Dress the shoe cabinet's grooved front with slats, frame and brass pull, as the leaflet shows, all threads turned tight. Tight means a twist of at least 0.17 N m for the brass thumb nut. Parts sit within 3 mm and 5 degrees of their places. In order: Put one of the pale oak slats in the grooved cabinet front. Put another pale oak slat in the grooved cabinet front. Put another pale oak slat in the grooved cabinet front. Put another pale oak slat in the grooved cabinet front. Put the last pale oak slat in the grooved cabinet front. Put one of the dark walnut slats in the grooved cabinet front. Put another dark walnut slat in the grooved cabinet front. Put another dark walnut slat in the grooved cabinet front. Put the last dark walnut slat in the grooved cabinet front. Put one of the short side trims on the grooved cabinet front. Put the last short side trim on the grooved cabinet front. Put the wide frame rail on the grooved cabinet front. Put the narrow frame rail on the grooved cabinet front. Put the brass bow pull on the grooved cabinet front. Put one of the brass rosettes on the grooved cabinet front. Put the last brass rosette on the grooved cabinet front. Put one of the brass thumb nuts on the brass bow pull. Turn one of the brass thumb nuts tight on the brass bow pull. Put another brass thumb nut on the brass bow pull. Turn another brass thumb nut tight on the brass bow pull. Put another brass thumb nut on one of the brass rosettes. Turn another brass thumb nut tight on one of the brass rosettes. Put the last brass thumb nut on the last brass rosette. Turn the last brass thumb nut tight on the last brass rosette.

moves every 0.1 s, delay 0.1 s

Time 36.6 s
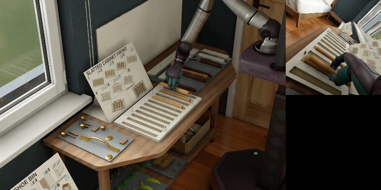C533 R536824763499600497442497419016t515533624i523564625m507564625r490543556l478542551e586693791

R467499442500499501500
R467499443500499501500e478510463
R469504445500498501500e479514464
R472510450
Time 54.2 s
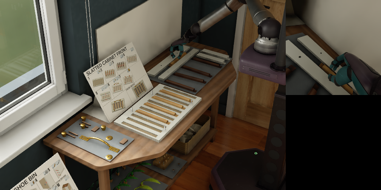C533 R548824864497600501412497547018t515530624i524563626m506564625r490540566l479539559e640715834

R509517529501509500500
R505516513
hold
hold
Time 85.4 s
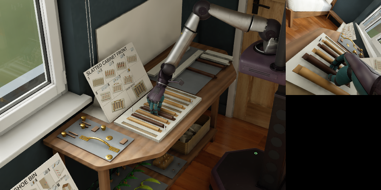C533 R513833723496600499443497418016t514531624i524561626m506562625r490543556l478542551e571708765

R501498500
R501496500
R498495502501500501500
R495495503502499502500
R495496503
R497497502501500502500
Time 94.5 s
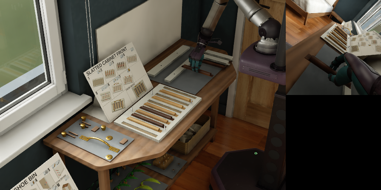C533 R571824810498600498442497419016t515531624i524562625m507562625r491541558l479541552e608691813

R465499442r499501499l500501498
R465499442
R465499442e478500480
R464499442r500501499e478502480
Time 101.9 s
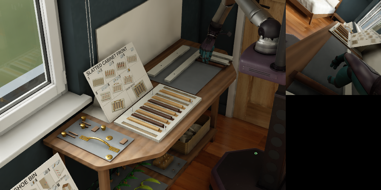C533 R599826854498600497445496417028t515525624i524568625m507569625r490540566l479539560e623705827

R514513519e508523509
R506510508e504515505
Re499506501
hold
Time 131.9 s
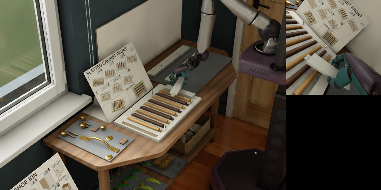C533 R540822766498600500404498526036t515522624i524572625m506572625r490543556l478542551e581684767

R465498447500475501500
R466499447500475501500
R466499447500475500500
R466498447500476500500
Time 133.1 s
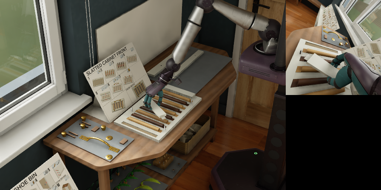C533 R506822714498600499416498446036t515522624i524572625m506572625r490543556l478542551e572701763

R465498448499476501500
R466501450499476501500
R469507452499478501500
R477516465499483501500
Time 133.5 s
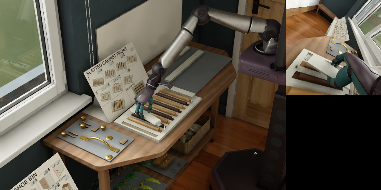C533 R494822697499600498434498425036t515522624i524572625m506572625r490543556l478542551e568721762

R487522479499490501500
R495519492
hold
hold
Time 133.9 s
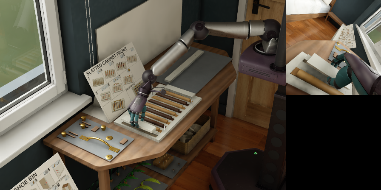C533 R489828689499600497444497417036t515522624i524572625m506572625r490543556l478542551e567733757

hold
hold
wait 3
R502497500
hold
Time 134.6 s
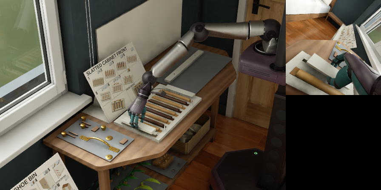C533 R489829689498600497444497418036t515522624i524572625m506572625r490543556l478542551e567734757

hold
hold
R502504500501499500500
R503509500502498500500
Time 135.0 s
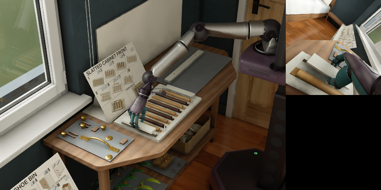C533 R489829689498600497444497417036t515522624i524572625m506572625r490543556l478542551e567733757

R503512500
R502511500
hold
R501503500
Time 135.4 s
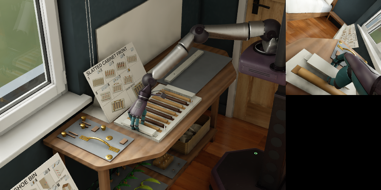C533 R490833689498600499445498416036t515522624i524572625m506572625r490543556l478542551e568736755

hold
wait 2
Rt500508499i499495499m500496499
Rt500503500i500498500m500499500
Rt500499500i500501500m500501500
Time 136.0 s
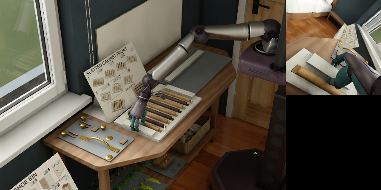C533 R489833689498600499445498417036t515521624i524572625m506572625r490543556l478542551e568737755

Rt500498500i500503500m500503500
hold
hold
hold
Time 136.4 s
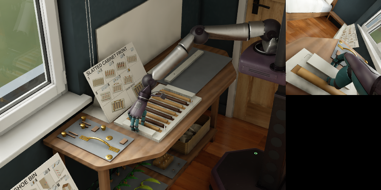C533 R489833689498600499445498417041t515519624i524575625m506575625r490543556l478542551e568737755

R502498500
R502496501i500499500
R502487502
R503477506500501500500t500494500i500505500m500505500r500499501l500499501
R508472520500505500500t500489500i500510500m500510500r500499502l501498504
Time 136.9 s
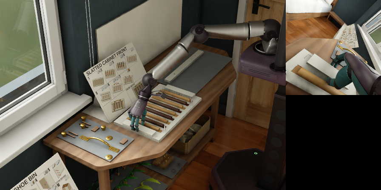C533 R490829690498600499444498417046t515517624i524577625m506578625r490542556l478542551e567734756

R515474537500510500500i500510500r500498506l500499503
R521483552500513500500r500499504l501498505
R525491561500516500500r500497504l500500503
R526497564500516499500r500498503l500500503
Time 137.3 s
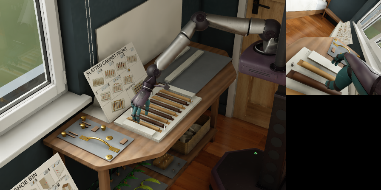C533 R495823704498600499434498424062t515509624i524585625m506585625r490541561l478540556e570719768

R526498565500517499500r500499503l500500502
R526499565500517499500r500500502
R526499565500517500500r500500502
R526499565500517500500r500501502l501500501
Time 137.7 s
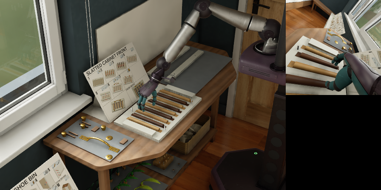C533 R504823728498600499419498441062t515508624i524585625m506585625r490539565l478540558e575708779

R526499565500517500500
R526499565500517500500
R526499565500517500500l500499501
R526499565500516499500
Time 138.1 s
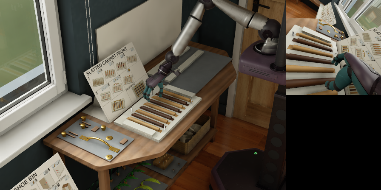C533 R512823748498600499410498456062t515508624i524585625m506585625r490540566l479540559e582700788

R525498565500516499500
R526499566501517499500
R526499565501517500500
R526499565501517500500
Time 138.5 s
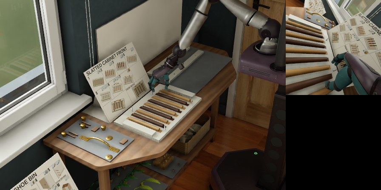C533 R520823769498600500403498474062t515508624i524585625m506585625r490540566l479539560e589696797

R525499565500517500500
R524499566500517500500
R523499566500517500500
R521499567500517500500
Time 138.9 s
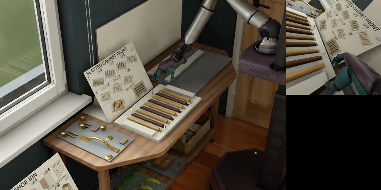C533 R528823791498600500400498494062t515508624i524585625m506585625r490540566l479539560e598694806

R518499567500517500500
R515499568500517500500
R513499568500517500500
R509499569500517500500
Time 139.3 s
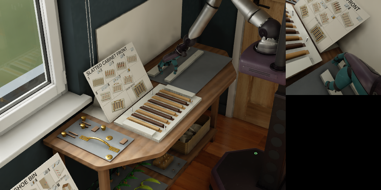C533 R533823814498600500401498513062t515508624i524585625m506585625r490540566l479539560e606695813

R507499569500517500500
R504499569500517500500
R502499569501517500500
R500499568501517500500
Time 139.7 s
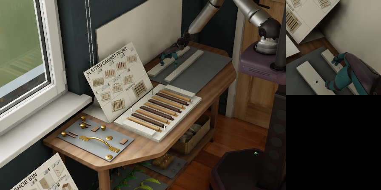C533 R534823837499600500405499533062t515508624i524585625m506585625r490540566l479539560e610698818

R499499569501517500500
R498501567500517500500
R499505562500516500500
R499512546500512500500
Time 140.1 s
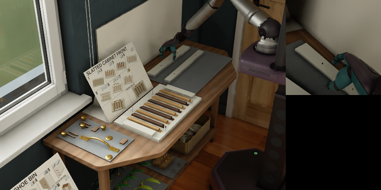C533 R533823860499600500414499550062t515508624i524585625m506585625r490540566l479539560e609705820

R500518528501507500500
R500516512
hold
hold
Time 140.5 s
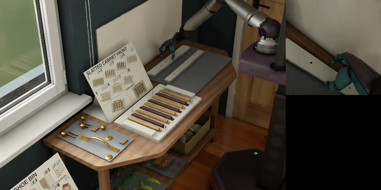C533 R533829867499600501417499556062t515508624i524585625m506585625r490540566l479539560e607712820

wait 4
R500499499
hold
hold
R502506498
R503512497499501500500
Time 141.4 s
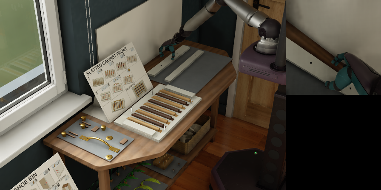C533 R533829867499600501417499556062t515508624i524585625m506585625r490540566l479539560e607712820

R504517497
R502517498
R502513499
hold
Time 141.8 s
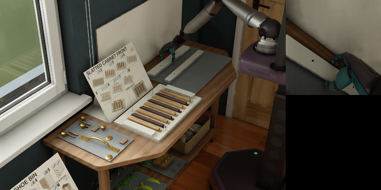C533 R534835867499600500417499556062t515508624i524585625m506585625r490540566l479539560e606716821

hold
Rt500505500i500494500m500495500
hold
R500499499t500505500m500495500
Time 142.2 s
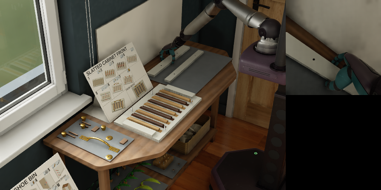C533 R534835867499600500417499556058t515510624i524582625m506583625r490540566l479539560e607717821

Rt500504500i500495500m500495500
Rt500499500i500499500m500495500
Rt500505500i500498500m500498500
Rt501518498i499493499m500493498r500500498l500500498
Rt502530494i499487498m500488496r500500497l501500497
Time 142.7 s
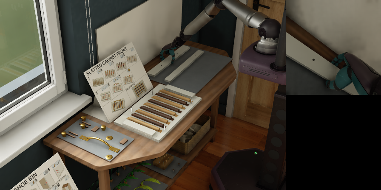C533 R534835867499600500417499556051t515513625i524579625m506579625r490540566l479539559e606717821

Rt503533493i499485498m499486496
R501497500t503533492i499483497m499484496r500500497l501501497
R501495500r500500497
R501492500l501500498
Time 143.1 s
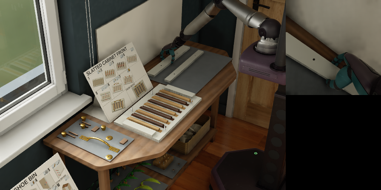C533 R534835867499600500417499556049t515514624i524578625m506578625r490540562l479540556e607716821

R501488500r500500497l500500498
R501480499
R501471497r500501497l500500498
R505464485
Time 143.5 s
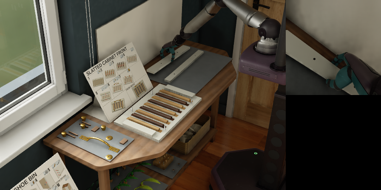C533 R534830867499600500417499556049t515514624i524578625m506579626r490540559l479540553e607712820

R510463471t502532492m500483495l500501498
R515472453501500500500r499501498
R518484442
R519494434
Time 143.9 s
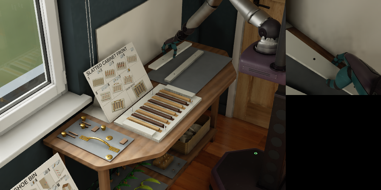C533 R538820854499600501417498556049t515514624i524578625m507578625r490541557l478541552e605696814

R517498432501500499500r500502499l500501499e479473466
R511499431e474479462
R504499431e470483456
R493499431e465488449
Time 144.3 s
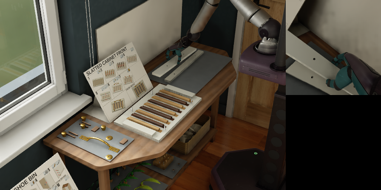C533 R542820831499600502417498556049t515514624i524578625m507578625r490543556l478542551e598688801

R484499433e463492443
R474499435501500499500e462497438
R468499438e464500434
R464498440501499499500
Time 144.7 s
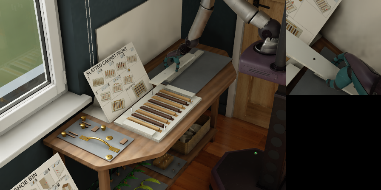C533 R534820809500600502417498556049t515514624i524578625m507578625r490543556l478542551e586686782

R462499441
R461498442501500499500
R461499442
R461498442
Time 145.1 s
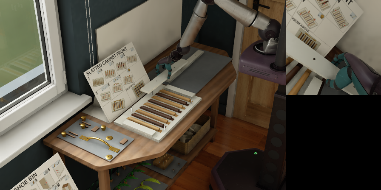C533 R521820790501600503417499556049t515514624i524578625m507578625r490543556l478542551e577688757

R462498442
R462498442501500500500
R461498442
R460497441501499500500
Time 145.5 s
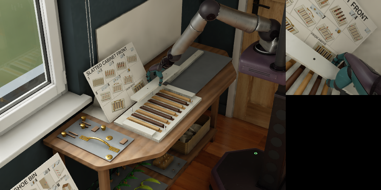C533 R506820768502600503418499557049t515514624i524578625m507578625r490543556l478542551e576699724

R460496440501499500500
R461497441
R464499445502500500500
R473506458
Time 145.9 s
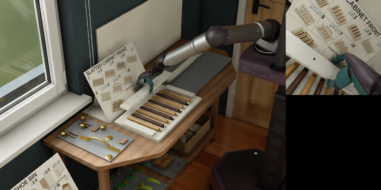C533 R493820749502600504417499556049t515514624i524578625m507578625r490543556l478542551e582719700

R483512472
R492511487
R497506495
hold
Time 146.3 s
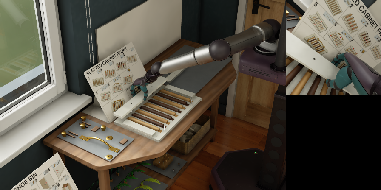C533 R490824744502600505417499556049t515514624i524578625m507578625r490543556l478542551e584729697

Rt503533492i498483497
hold
hold
hold
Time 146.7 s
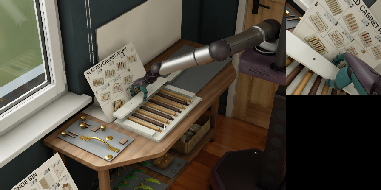C533 R490824744502600505417499556049t516514625i524578625m507578625r490543556l478542551e584729697

hold
R502497502
hold
hold
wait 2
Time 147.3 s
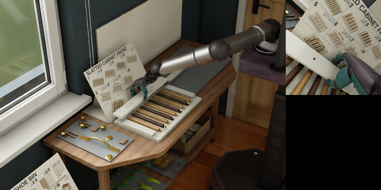C533 R490824744502600505417499556049t516514625i524578625m507578625r490543556l478542551e584728697

R501502500499499499500
R502506500499499498500
R502509500
R502509500500500498500
hold
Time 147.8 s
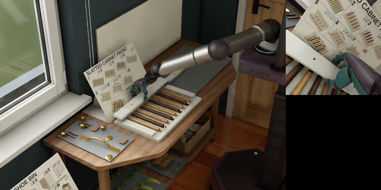C533 R490827744504600504417501555049t516514625i524578625m507578625r490543556l478542551e583729698

hold
hold
hold
R501504501
R501510501
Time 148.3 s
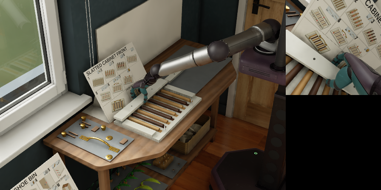C533 R490828744504600504417501556049t516514625i524578625m507578625r490543556l478542551e583731698

R501515501
R501515500
R502510500
hold
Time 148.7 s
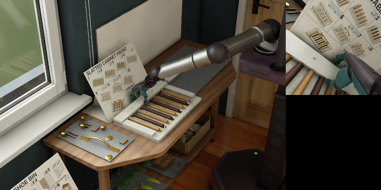C533 R490833744505600504417502556049t516514625i524578625m507578625r490543556l478542551e582735699

hold
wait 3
R501500499
hold
hold
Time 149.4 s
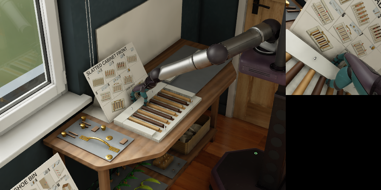C533 R490833744504600504417501556049t516514625i524578625m507578625r490543556l478542551e582735699

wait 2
R501500500499500500500t501517497i499491499m499491498
Rt500501500i500499500m500499500
Rt500498500i500502500m500502500
R502499500500500500500t500496500i500504500m501504500
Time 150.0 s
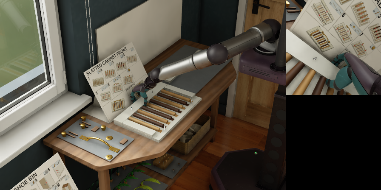C533 R490833744504600504417501556051t516512625i524579625m506579626r490543556l478542551e582735700

Rt500494500i500507500m500506500r500499502l500499501
Rt500496500m500505500r500497503l501497503
Rt500499500i500502500m499502500r500498506l501498505
Rt500502500i500499500r500499504
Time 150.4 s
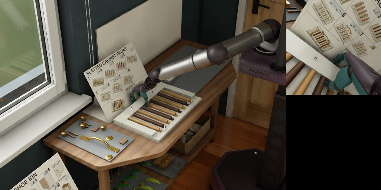C533 R490833744504600504417501556063t515508625i524586625m507585626r490541558l478540553e582735699

Rm500499500r500500503l500500502
Rr500500502l500501503
R501498501r500500502
Rr500500502
